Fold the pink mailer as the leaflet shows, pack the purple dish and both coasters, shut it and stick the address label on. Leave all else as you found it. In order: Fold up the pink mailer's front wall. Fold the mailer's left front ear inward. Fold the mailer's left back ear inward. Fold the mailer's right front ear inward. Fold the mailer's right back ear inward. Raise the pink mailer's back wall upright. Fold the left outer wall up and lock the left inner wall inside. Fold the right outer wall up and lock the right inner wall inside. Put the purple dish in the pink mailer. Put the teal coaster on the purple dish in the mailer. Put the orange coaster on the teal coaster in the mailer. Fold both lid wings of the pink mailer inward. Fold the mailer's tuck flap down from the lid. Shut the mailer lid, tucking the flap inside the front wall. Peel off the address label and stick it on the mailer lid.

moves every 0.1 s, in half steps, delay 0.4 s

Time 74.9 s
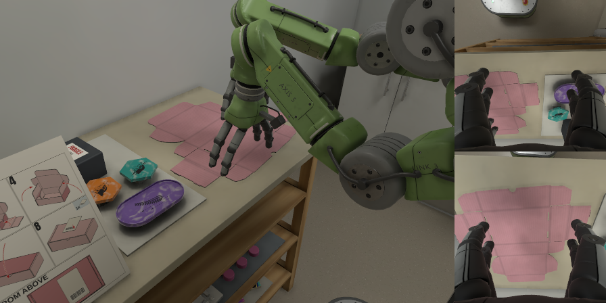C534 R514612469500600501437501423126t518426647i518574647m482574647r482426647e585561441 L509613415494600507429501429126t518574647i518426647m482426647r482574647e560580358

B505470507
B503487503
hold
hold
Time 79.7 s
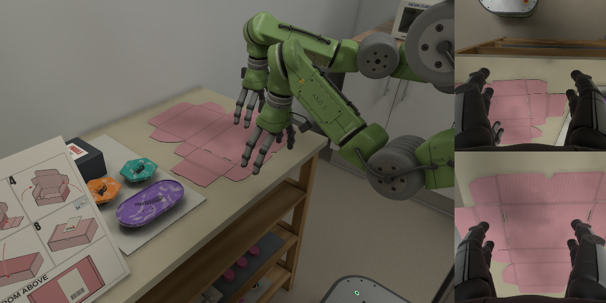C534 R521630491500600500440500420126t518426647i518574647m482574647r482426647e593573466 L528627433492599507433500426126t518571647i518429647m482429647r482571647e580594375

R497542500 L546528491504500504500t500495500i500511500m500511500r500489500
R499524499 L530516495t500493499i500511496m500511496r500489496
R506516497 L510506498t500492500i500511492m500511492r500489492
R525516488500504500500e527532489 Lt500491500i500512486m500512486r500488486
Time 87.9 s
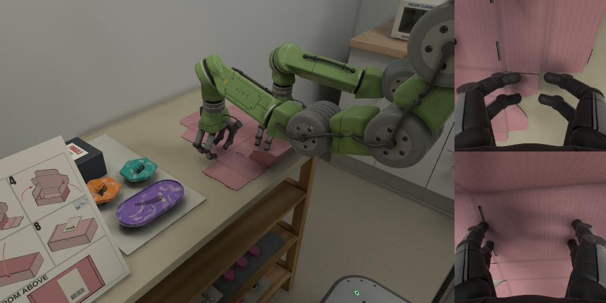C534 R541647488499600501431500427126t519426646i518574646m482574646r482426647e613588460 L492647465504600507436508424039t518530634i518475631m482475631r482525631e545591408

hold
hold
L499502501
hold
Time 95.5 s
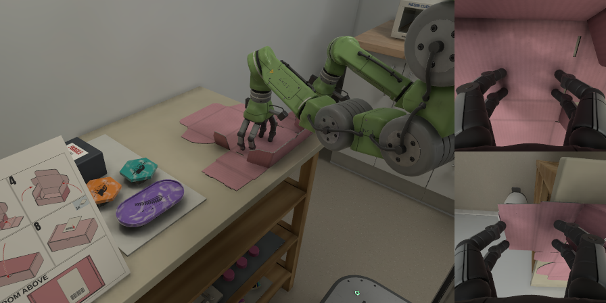C534 R569642514477595519438501422075t519454647i518545646m482546647r482454647e640600453 L524646477499600501435500424076t518546647i518454646m482453647r482546647e561591410

R494496577490500493500t500512486i500488485m500487485r500512485
R472504577483498489500t500511494i500496500m500495500r500504500 Li500498502m500501500
R446512564477498484500t500511498i500485499m500485498r500515498
R430516552472498480500t500494504i500499496m500499496r500501496
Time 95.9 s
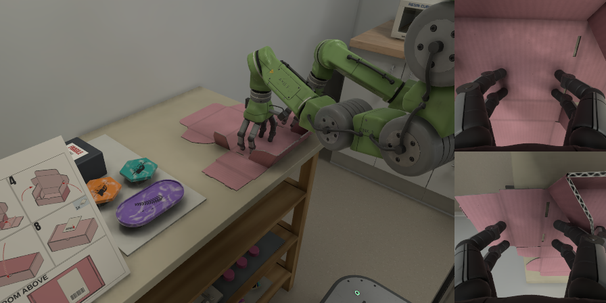C534 R559642507476595520434500424071t519456645i518543645m482544646r482456646e636599454 L524646477499600501435500424076t518546647i518454646m482453647r482546647e561591410

R433522539475498482500t500495499i500501494
R449532526481500488500t500498494i500505496m500505496r500495496
R469532512490500493500t500503494
R486516503i500501500
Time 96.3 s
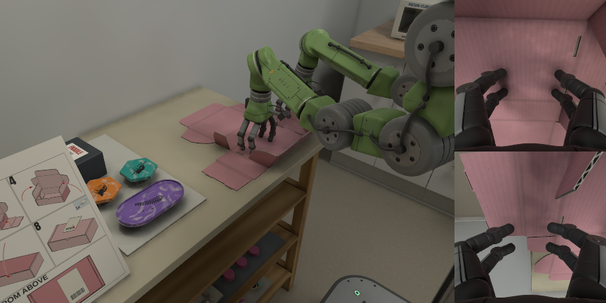C534 R553643521484598508435496424043t519471635i518531637m482531638r482469638e621593468 L524646477499600501435500424076t518546647i518454647m482453646r482546647e561591410

Li500497501
hold
hold
hold
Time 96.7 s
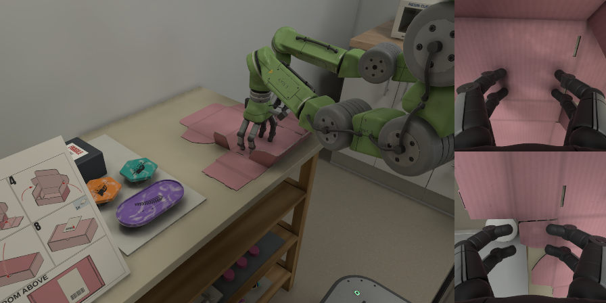C534 R543648527495600493435491425046t519468631i518530630m482531631r482469631e605584482 L524646477500600501435500424076t518546647i518454647m482454647r482546646e561591410

hold
R496504502
hold
hold
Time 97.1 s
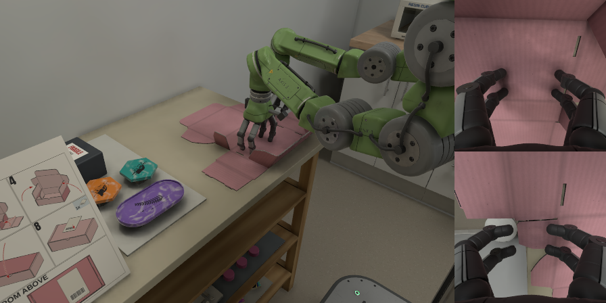C534 R542649527494600494435491425046t519469631i518531631m482531631r482469631e605584482 L524646477500600501435500424076t518546647i518454647m482454647r482546646e561591410

R499502501
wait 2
R500506503492500506500
R503512506481500515500
R503518506475500521500 Li500497501
R500522500475500521500
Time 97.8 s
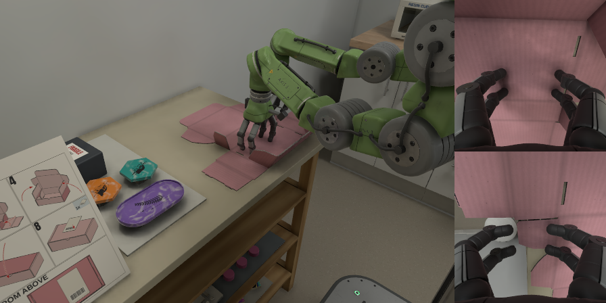C534 R542649527494600494435492425046t519469631i518531631m482531631r482469631e604584482 L524646477499600501435500424076t518546647i518454647m482454647r482546646e561591410

R491516492482502516500 Lr500500502
R482506484489502512500
R482488481496500504500
R488466486503500497500
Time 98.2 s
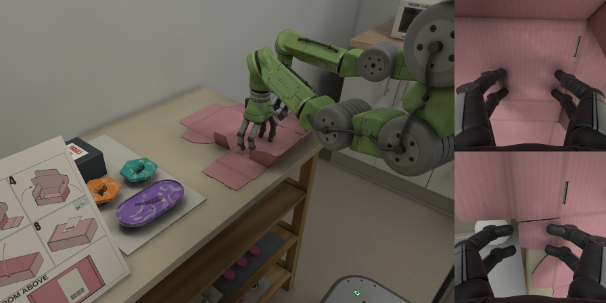C534 R542651528485597482436477426046t519469631i518531631m482531631r482469631e607584486 L524646477499600501435500424076t518546647i518454646m482454647r482546646e561591410

R488452489505500494500
R485452486507500493500 Li500496501
R480458481507500493500
R478464477507500493500
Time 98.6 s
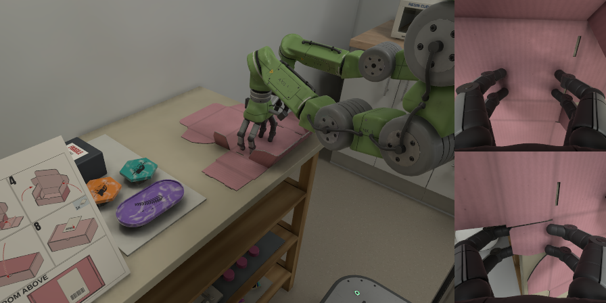C534 R540652525477594474438465430046t519469631i518531631m482531630r482469631e608585487 L524646477499600501435500424076t518546647i518454646m482454647r482546647e561591410

R475474474505500494500
R474482473504500496500 Lm500501500
R469492469500500500500 Lr500500501
R463506460494498503500
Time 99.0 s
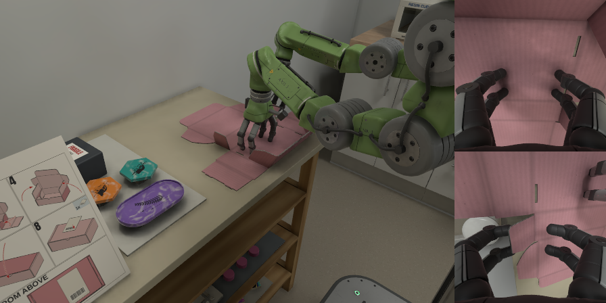C534 R537642522481596478437471428046t519469631i518531631m482531630r482469631e606581484 L524646477499600501435500424076t518546647i518454646m482454647r482546647e561591410

R460518457t499500500 Li500496502
R460528457499500501500
R475522471
R493506493i500499500m500499500
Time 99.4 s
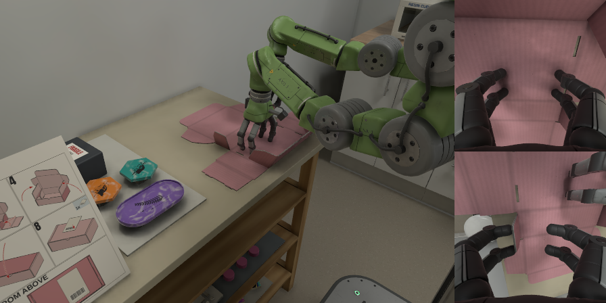C534 R532637515483597481436475427046t519469631i518531631m482531630r482469631e603579481 L524646477499600501435500424076t518546647i518454646m482454647r482546647e561591410

R515498522500498486500t501506500i500495500m500495500
R534500548503496465500t501511500 Li500496501
R542502561505496453500t500503500i500495500m500495500 Lm500499500
R543502562505496450500t500497500i500495500m500495500
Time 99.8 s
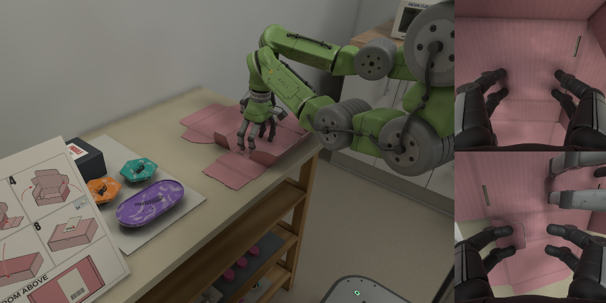C534 R524642507482596479437473428047t518469631i518531631m482531630r482469631e600580478 L524646477500600501435500424076t518546647i518454647m482454647r482546646e561591410

R533498544503496465500i500495500m500495500
R515496519504498484500t500504498i500493497m500493497r500508498
R504500504t500514494i500482490m500482491r500521491
Rt500505501i500499501m500500501r500504501
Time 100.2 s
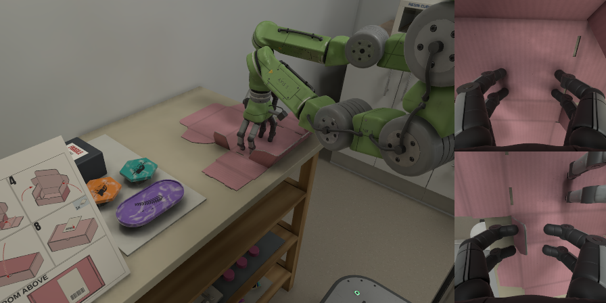C534 R531642515503598481434488426034t518476631i518526631m482526630r482469630e592571484 L524646477500600501435501424076t518546647i518454647m482454647r482546646e561591410

R499502501t500501502r500502503
Rt500502500i500497500m500498500r500505500 Lr500501502
Rt500499500i500504501m500504501r500500501
Rt500498501i500504501
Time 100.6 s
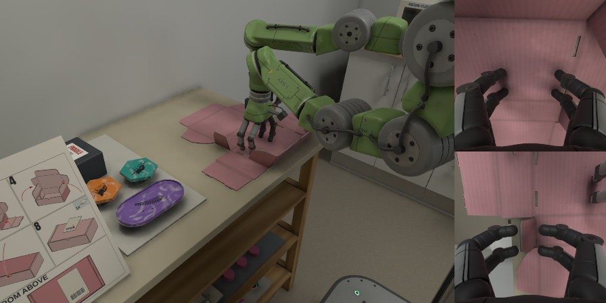C534 R536641521519597483434500425022t518478628i518516627m482516627r482477628e586564489 L524646477500600501435500424076t518546647i518454647m482454647r482546646e561591410

hold
Rt500499501
Rm500501501
R496502496t500506500i500495500m500496501r500505500 Li500496501
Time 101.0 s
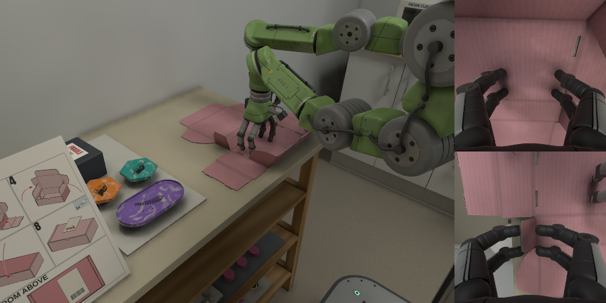C534 R536641521519597483434500425017t518482629i518515628m482515628r482483628e586564489 L524646477500600501435500424076t518546647i518454647m482454647r482546646e561591410

R491502489i500495500
R490502488i500495500m500495500
Rt500503500i500495500m500495500r500505500e498526496
Ri500495500m500495500r500505500
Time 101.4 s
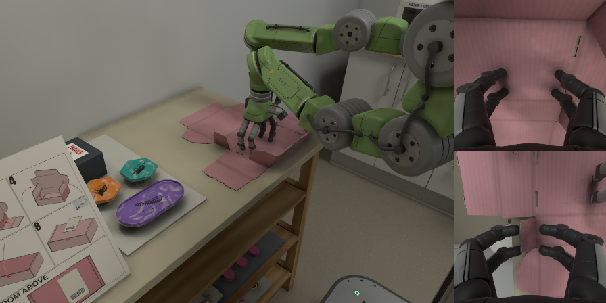C534 R536641521519597483434500425026t518479631i518521630m482521630r482479630e586564489 L524646477499600501435500424076t518546647i518454647m482454647r482546647e561591410

Rt500503500i500495500m500495500
Rt500503500i500495500m500495500r500505500e500520500
Rt500504500i500495500m500495500r500505500e500520500
Rt500504500i500495500m500495500r500505500e500520500 Lr500502501
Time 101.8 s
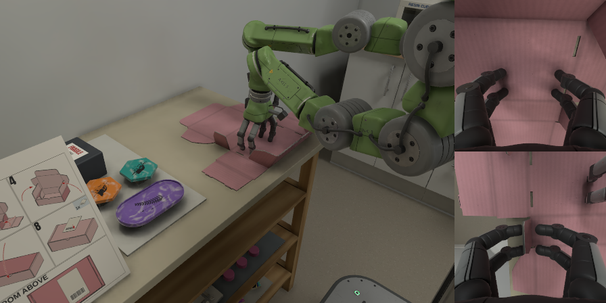C534 R535641519519597483434500425013t518485631i518514630m482515631r482486630e585565488 L524646477499600501435500424076t518546647i518454647m482454647r482546647e561591410

Rt500504500i500495500m500495500r500505500e500520500
Rt500504500i500499500m500499500r500499500e500520500
Rt500503497i500494496m500494496r500506496e500520500
Rt500510491i500483487m500482486r500518487e500520500
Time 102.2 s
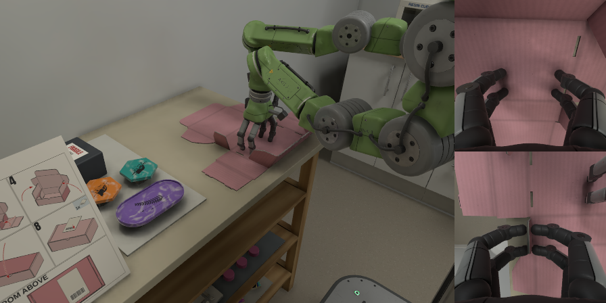C534 R535641519519597483434500425003t518489631i518508631m482509631r482491631e585565488 L524646477499600501435500424076t518546647i518454647m482454647r482546647e561591410

Rt500517486i500474478m500474477r500527478e500520500
Rt500518486i500472476m500472476r500528477e500520500
Re500518500
Re500518500
Rm500472475e500516500 Lr500502502
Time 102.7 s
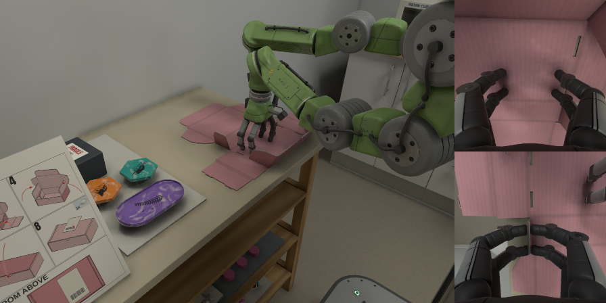C534 R535642519519597483434500425000t518492630i518506630m482507630r482492630e585565488 L524646477500600501435500424076t518546647i518454646m482454647r482546646e561591410

R500500500504500504500i500472475r500528476e517534488 Le501508496
R506496497513500515500
R510494493519500523500
R511494491522500526500
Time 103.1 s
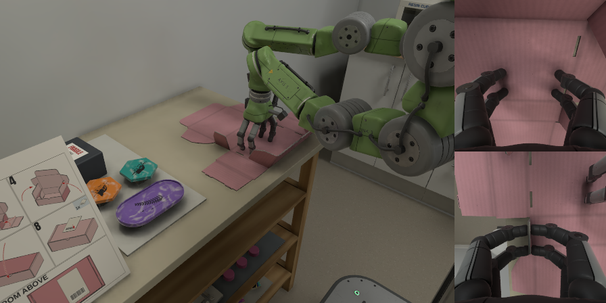C534 R535642519519597483434500425000t518493630i518507630m482507630r482492630e585566488 L524646477500600501435500424076t518546647i518454646m482454647r482546646e561591410

R512494490525500526500
R514494488525500526500
R514496488525500529500
R514498488525500529500
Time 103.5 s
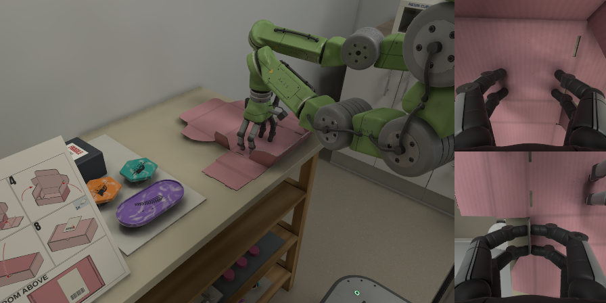C534 R535641518509599491434499425000t518493630i518507630m482507631r482492630e593576482 L524646477499600501435500424076t518546647i518454646m482454647r482546647e561591410

R514500488525500526500
R514502488525500526500
R514502488525502529500 L501518493t500496498i500502498m500504498r500497498
R515504487525502529500 L498482493497500497500t500492492i500509490m500510490r500491490
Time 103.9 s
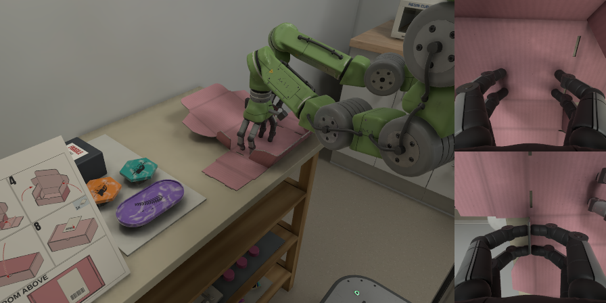C534 R537639516489599509434499425000t518493630i518507630m482507631r482492630e609590471 L524646477499600501435500424076t518546647i518454646m482454647r482546647e561591410

R515504490523500525500 L493440493496500496500t500489487i500512487m500513485r500488486
L480410495494500492500t500488487i500513487m500511487r500488487
R504502496506500505500 L467418491487500485500t500491492i500505493m500503493r500496493
Rt500516487m500472474 L446440488482500478500i500504497m500503498r500497497
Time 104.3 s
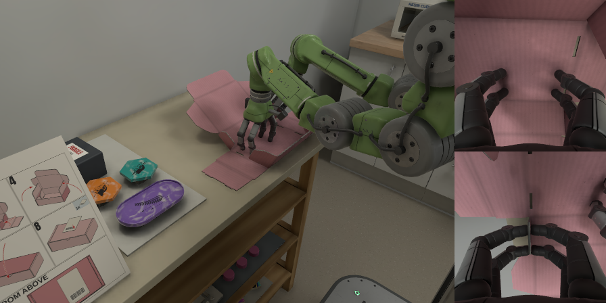C534 R540639514469591526434499425000t518493630i518507630m482507631r482493630e623600461 L524646477499600500435500424075t518545646i518454646m482455646r482545646e561591410

R501504499 L426464483479500475500t500498500i500500499m500500499r500500499
L416484479478500477500t500500505i500511496m500512496r500489496
L419494479479500478500t500506503i500503500m500503500r500497500
L449496485488500486500t500501498m500500501
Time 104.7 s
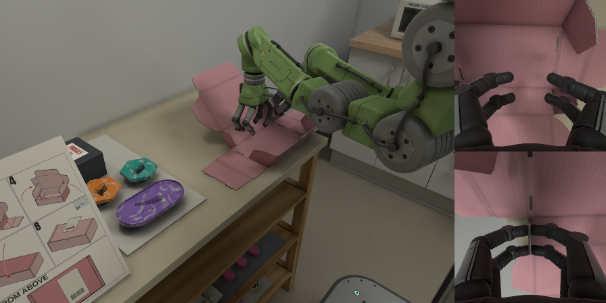C534 R541638513459584535434500425000t518493629i518507630m482507631r482492630e632605455 L520632475506600494434500424045t518530632i518469632m482469631r482531632e556580414

Re500500500 Lt500498496e481496509
Lt500495497i500507498m500507498r500493498
Lt500489495i500518492m500518492r500482492
R501502499 Lt500500499i500498500m500498500r500502500
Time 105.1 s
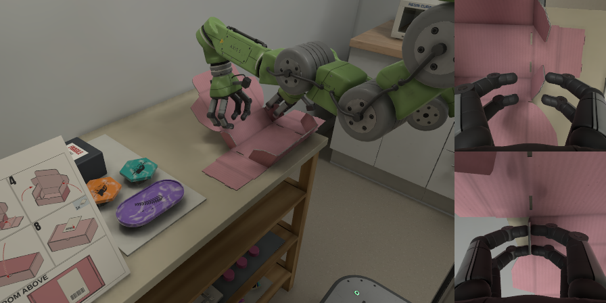C534 R541639513459584535434500425000t518493629i518507630m482507631r482492630e632605455 L503627471524595478435500424039t518530635i518475629m482475629r482525629e538564425

Lt500503501m500492503
L501498499t500505502
L501498496
Rt501516488i500472477m500472473r500528475
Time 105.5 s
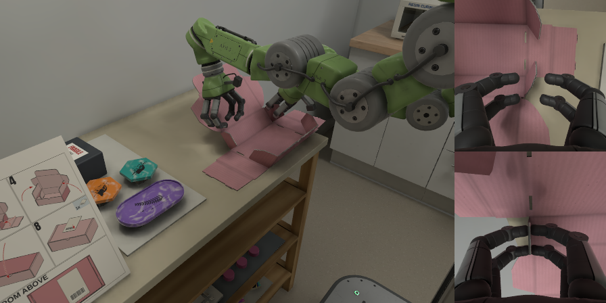C534 R541639513459584536434500425000t518493629i518507630m482507631r482492630e632605455 L501627470526594477434500424029t518525630i518481628m482480628r482520628e535563426

hold
hold
hold
L501526499
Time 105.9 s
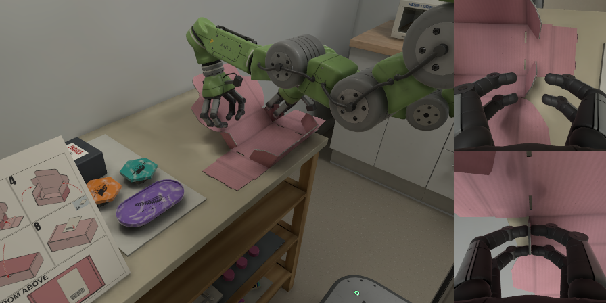C534 R541639513459584535434500425000t518493629i518507630m482507631r482492630e632604455 L501627470526594477434500424039t518528631i518473630m482473631r482527630e535563426

L503552497
L503560494
L505550494t500496500i500502500m500503500r500498500
L508528500t500490500i500508500m500508500r500492500
L510508507t500488500i500512500m500512500r500489500
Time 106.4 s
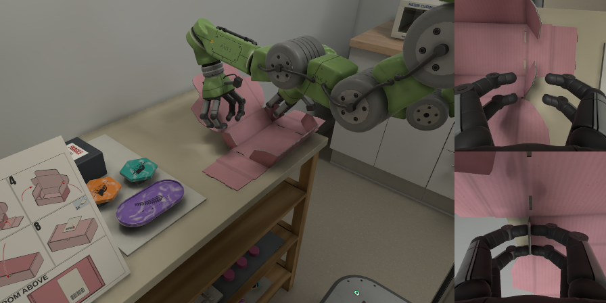C534 R541639513459584536434500425000t519493630i518507630m482506631r482492630e632604455 L501629470526594477434500424040t518528631i518473630m482473631r482527630e535565426

L512500511t500491500i500512500m500512500r500489500
L513498509t500494500i500505500m500505500r500495500
Lt500496500i500505500m500504500r500495500
L503498500t500504499i500504499m500504498r500496499
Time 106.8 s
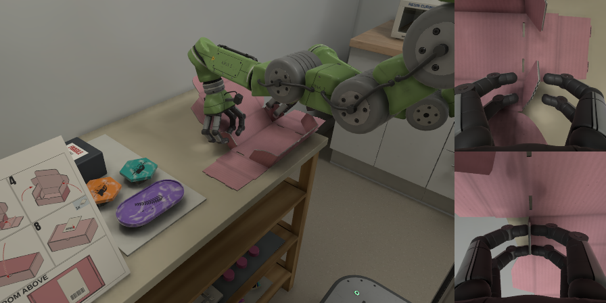C534 R541639513460584536434500425000t519493630i518507630m482506631r482492630e632604455 L502639470526594477434500424033t518524631i518475630m482475631r482525630e536572426

Lt500497496i500515493m500515492r500486493
Lt500490493i500521487m500522487r500479488
Lt500483489i500525481m500526481r500475481
Lt500486491i500521484m500524482r500475481
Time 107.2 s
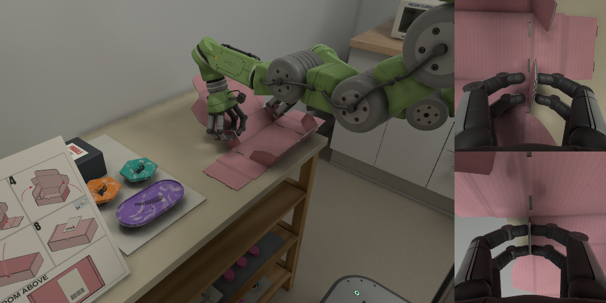C534 R541639513459584535434500425000t519493630i518507630m482506631r482492630e632604455 L504639472526594477434500425013t518514631i518485630m482485631r482515630e537572427

Rt500516489m500472472r500528474
Rt500508495i500484490m500483488r500517489 Lt500488491i500522483r500474480
Rt500500499i500499500m500499500r500501500 Li500522482m500523481
Rt500499500i500501500m500501500r500499500
